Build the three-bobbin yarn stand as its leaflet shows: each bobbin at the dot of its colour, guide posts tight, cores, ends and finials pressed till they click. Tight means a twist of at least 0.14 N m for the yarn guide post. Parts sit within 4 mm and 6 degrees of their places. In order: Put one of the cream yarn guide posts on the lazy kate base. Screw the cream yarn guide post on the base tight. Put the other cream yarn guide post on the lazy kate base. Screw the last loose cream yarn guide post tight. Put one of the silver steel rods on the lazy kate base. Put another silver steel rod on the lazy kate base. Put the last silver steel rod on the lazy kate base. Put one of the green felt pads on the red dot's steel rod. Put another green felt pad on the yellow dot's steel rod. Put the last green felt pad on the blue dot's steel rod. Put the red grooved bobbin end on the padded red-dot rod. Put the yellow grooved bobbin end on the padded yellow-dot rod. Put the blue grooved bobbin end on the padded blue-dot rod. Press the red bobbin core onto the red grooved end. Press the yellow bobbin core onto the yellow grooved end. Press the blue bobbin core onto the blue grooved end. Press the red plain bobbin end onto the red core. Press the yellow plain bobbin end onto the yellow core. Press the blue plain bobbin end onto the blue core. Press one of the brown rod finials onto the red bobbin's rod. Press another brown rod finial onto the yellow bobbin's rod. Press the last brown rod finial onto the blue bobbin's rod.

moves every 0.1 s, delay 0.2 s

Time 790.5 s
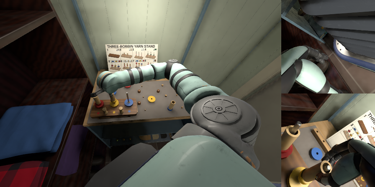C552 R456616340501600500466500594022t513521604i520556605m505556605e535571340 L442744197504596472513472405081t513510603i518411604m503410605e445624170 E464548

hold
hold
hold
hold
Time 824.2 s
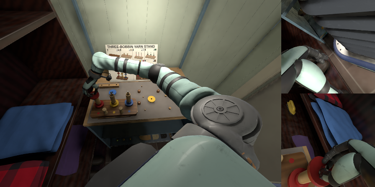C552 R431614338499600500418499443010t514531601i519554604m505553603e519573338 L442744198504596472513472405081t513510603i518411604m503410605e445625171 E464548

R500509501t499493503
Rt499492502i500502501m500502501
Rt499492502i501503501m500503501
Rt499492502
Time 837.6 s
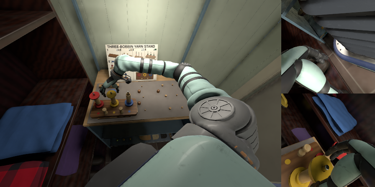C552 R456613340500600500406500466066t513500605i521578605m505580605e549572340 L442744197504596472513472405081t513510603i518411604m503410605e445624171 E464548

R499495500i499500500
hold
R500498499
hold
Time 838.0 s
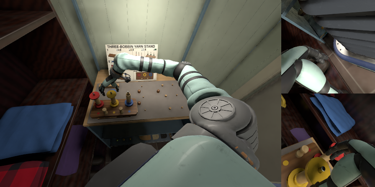C552 R456611340501600500406500466066t513500604i520578605m505579605e548572340 L442744197504596472513472405081t513510603i518411604m503410605e445624171 E464548

Rt500503500i500497500m500497500
R501499499t500509500i500491500m500492500
R501500499t500512500i500488500m500488500
R500500499t500512500i500488500m500488500
R500500499t500511500i500493500m500489500
R500500499t500503500i500495500m500495500
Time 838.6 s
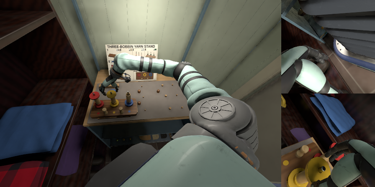C552 R456612340501600500406500466048t513509605i520569605m505570605e548572340 L442744197504596472513472405081t513510603i518411604m503410605e445624171 E464548

R500500499t500503500i500496500m500496500
R501501499t500499500i501500500m500499500
R501502499t500507499i500497500m500496499
R501504499t501516497i499493499m500492498
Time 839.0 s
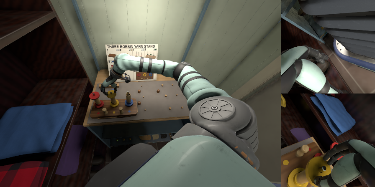C552 R456613340500600500406500466034t513515605i520562605m505562605e548572340 L442744197504596472513472405081t513510603i518411604m503410605e445624171 E464548

R501506499t501520495i499490498m500490497
R501507499500500500500t501516496m500494498
R500508500t500506499i500497499m500499500
R500508500t500498501i500499500m500499501
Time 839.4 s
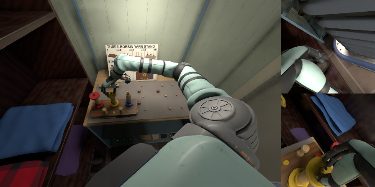C552 R455613340500600500406500466014t514528602i519556604m505554603e548573340 L442744198504596472513472405081t513510603i518411604m503410605e445625171 E464548

R501509500t500495502i500500501m500500502
Rt499494502i500501501m500501502
R500508501t499494502
hold
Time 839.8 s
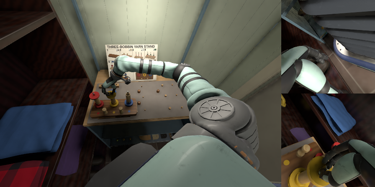C552 R455614340500600500406499466010t514530602i519553604m505551603e548574340 L442744198504596472513472405081t513510603i518411604m503410605e445625171 E464548

Rt500494502
Rt500493503
Ri501504502m500503502
R501506502
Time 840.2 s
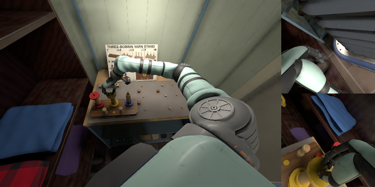C552 R455615340499600500406499466010t513529602i519552604m505551603e548574340 L442744198504596472513472405081t513510603i518411604m503410605e445625171 E464548

R499499508500501499500t499487502i501510502m501509502
R497493517500503499500t499477502i501520502m501520502
R493500529500506500500t499474501i501522501m500524501
R490512539501507500500t500480500i500519500m500520500
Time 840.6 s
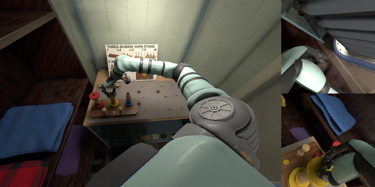C552 R455613344501600499405500468031t513518605i520562606m506561606e547573340 L442744197504596472513472405081t513510603i518411604m503410605e445624171 E464548

R490521541501507500500i500511499m500511499
R490526539501508500500
R490528537501508500500
R491528536501507500500
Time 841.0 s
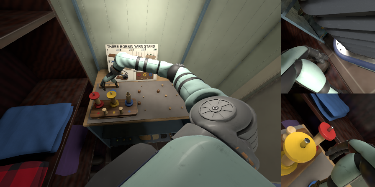C552 R451621359501600499403500477068t513499605i520580606m506580606e538576339 L442744197504596472513472405081t513510603i518411604m503410605e445624170 E464548

R492525533502506500500
R493522528502506500500
R494517522502505500500
R496513517502504500500
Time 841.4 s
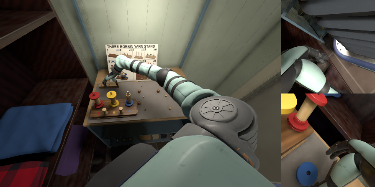C552 R447633374501600499401501487070t513498605i520580605m506580605e524579336 L442744197504596472513472405081t513510603i518411604m503410605e445624170 E464548

R498507509
hold
hold
hold
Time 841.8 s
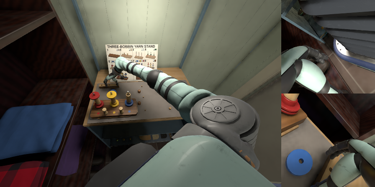C552 R445638380501600499400501491070t513498605i520580605m506580605e517579334 L443744197504596472513472405081t513510603i518411604m503410605e445624170 E464548

hold
hold
R502502487
R503507475500500501500
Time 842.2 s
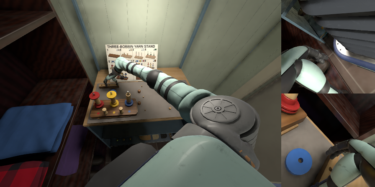C552 R445638381501600500400501492070t513498605i520580605m506580605e517579334 L442744197504596472513472405081t513510603i518411604m503410605e445624170 E464548

R503512475
R503516481
R501516489
R500513495
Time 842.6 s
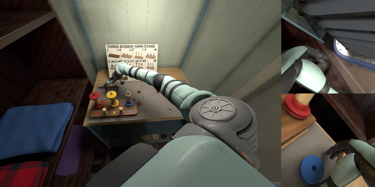C552 R446645371500600500400500492070t513498605i520580605m506580605e526585334 L442744197504596472513472405081t513510603i518411604m503410605e445624170 E464548

R500507498
R500501499
hold
hold
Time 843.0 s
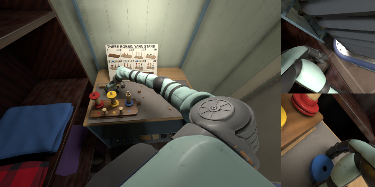C552 R446648370500600500400500492070t513498605i520580605m506580605e526587332 L442744197504596472513472405081t513510603i518411604m503410605e445624170 E464548

Rt500505500i500495500m500495500
hold
Ri500495500m500495500
Rt500504500i500495500m500495500
Rt500504500i500495500m500495500
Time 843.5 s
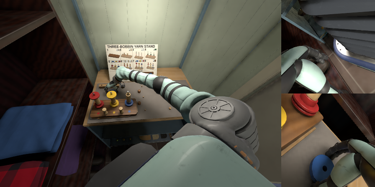C552 R446648370500600500400500492060t513503605i520575605m506575605e525587332 L442744197504596472513472405081t513510603i518411604m503410605e445624170 E464548

Rt500504500i500495500m500495500
Rt500504500i500495500m500495500
Rt500499500i500495500m500501500
Rt500505500i499498500m500498499
Rt500513500i499496500m500495499
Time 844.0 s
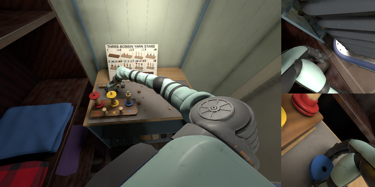C552 R446648370500600500400500492054t513504605i520570605m506571606e525587332 L442744197504596472513472405081t513510603i518411604m503410605e445624170 E464548

Rt501521498i499493499m499491498
Rt501521498i499491499
Ri499490499m500489498
R501497499i499489499
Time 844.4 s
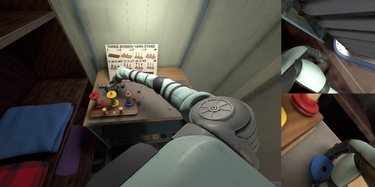C552 R446648370500600500400500492051t513507605i520570605m505571605e525587332 L442744197504596472513472405081t513510603i518411604m503410605e445624170 E464548

R501493499
R502487499
R504479498
R510473494
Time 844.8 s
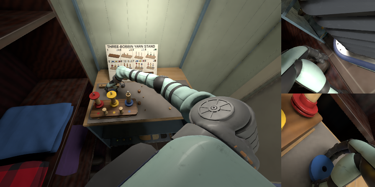C552 R447645370500600500400500492051t513507605i520570605m505570605e527586333 L442744197504596472513472405081t513510603i518411604m503410605e445624170 E464548

R520470490
R527468486
R530467484
R530466484
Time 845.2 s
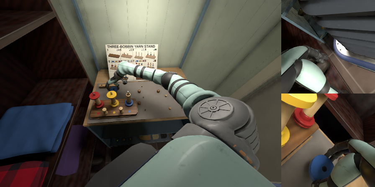C552 R454633366500600501400500492051t513507605i520570605m505570605e541582337 L442744197504596472513472405081t513510603i518411604m503410605e445624170 E464548

R530466485
R529467485
R529468485
R526470486
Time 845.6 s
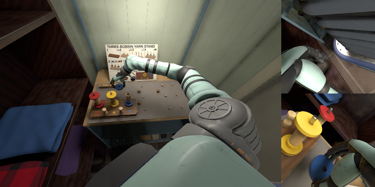C552 R467618360500600501400500492051t513507605i520570605m505570605e558574338 L442744197504596472513472405081t513510603i518411604m503410605e445624171 E464548

R523474487
R519478489
R515482491
R510487495
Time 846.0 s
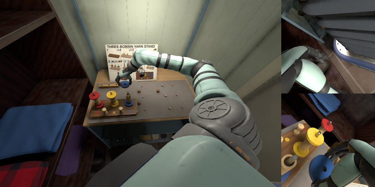C552 R477607354500600501400500492051t513507605i520569605m505570605e569565336 L442744197504596472513472405081t513510603i518411604m503410605e445624171 E464548

R504493497
hold
hold
R501499489
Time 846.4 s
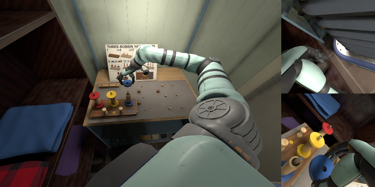C552 R480604353500600500400500492051t513507605i520569605m505570605e572563335 L442744197504596472513472405081t513510603i518411604m503410605e445624171 E464548

R502499479
R503500477
R502502479
R501503485
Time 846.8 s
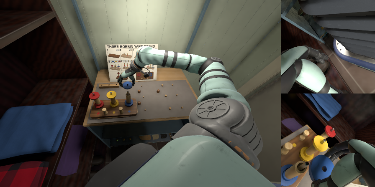C552 R480605346500600500400500492051t513507605i520569605m505570605e574562334 L442744197504596472513472405081t513510603i518411604m503410605e445624171 E464548

R500503492
R500504497
R500504498
R500506499
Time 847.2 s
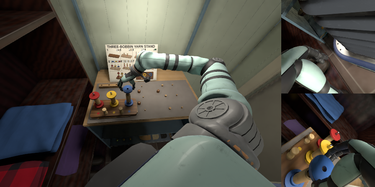C552 R481607342500600500400500492051t513507605i520569605m505570605e575563334 L442744197504596472513472405081t513510603i518411604m503410605e445624171 E464548

R500507499
hold
R500500499
hold
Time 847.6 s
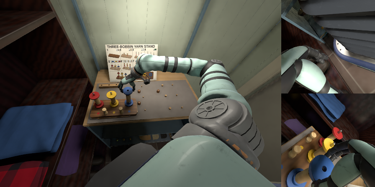C552 R481610342500600500400500492051t513507605i520569605m505570605e575565333 L442744197504596472513472405081t513510603i518411604m503410605e445624171 E464548

hold
R499501498
R499505498
R500506499
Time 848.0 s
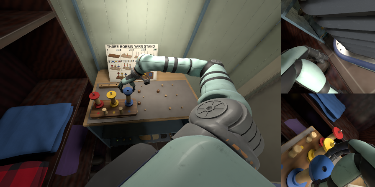C552 R480610342500600500400500492051t513507605i520569605m505570605e575565333 L442744197504596472513472405081t513510603i518411604m503410605e445625171 E464548

R500506499
R500505499
R500504499
R500502499
